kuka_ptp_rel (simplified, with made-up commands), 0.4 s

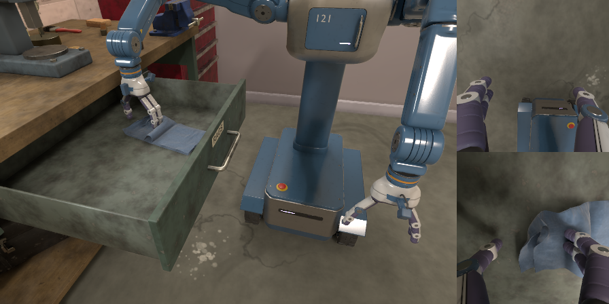R joints 156 72 93 107 64 104, 446 -544 655, -1 0 -100, 19 98 0, 100, tips 0 -59 146, 12 58 146, -12 57 146. L joints 113 -7 82 6 -27 92, 590 175 539, 5 -1 -100, 1 -100 1, 126, tips 0 75 145, 12 -74 147, -12 -74 147. Torso joints 484. Camera 1103 -30 1085, -76 -26 -59, -30 95 -3

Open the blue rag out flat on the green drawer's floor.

R: PTP_REL {A1 2.37, A2 0.78, A3 0.45, A4 -0.83, A5 2.28, A6 0.42}
R: GRIP(100.1)
